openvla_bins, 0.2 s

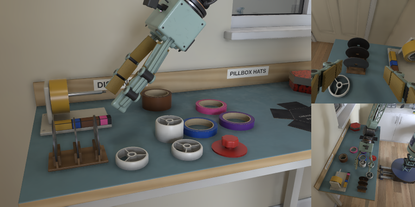R -86 -25 676, -63 77 11, -27 -35 90, 111. Camera 350, 0 -94 -34

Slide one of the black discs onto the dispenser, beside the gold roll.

131 145 122 129 128 124 161
